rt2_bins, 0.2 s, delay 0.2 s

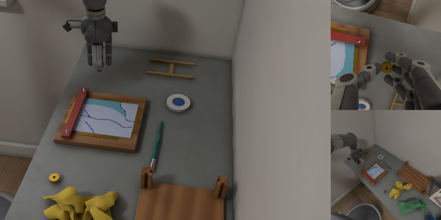R 625 195 101, 1 0 -100, 25 97 1, 23, tips 0 -22 175, 30 6 176, 0 24 178, -30 7 176. Base. Camera 474 -864 905, 26 67 -69, 95 -30 6

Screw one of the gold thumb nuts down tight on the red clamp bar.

0 117 117 126 127 127 203 242 128 128 128 128 128 128 128 128 128 128 128 128 128 128 128
